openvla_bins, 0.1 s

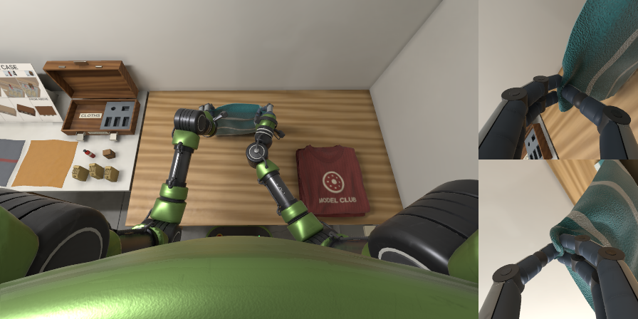R 95 -194 867, -1 -59 81, -50 70 51, 0, tips 0 -7 145, 12 9 146, -12 5 146. L -115 -194 865, 0 -59 80, 41 73 54, 0, tips 0 12 144, 12 -3 147, -12 -4 147. Base. Head 0 68. Camera 1025, 0 -37 -93

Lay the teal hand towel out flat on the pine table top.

128 140 131 126 128 128 0 128 128 128 128 128 128 128 128 128 128 140 132 126 129 129 0 128 128 128 128 128 128 128 128 128 128 128 128 128 128
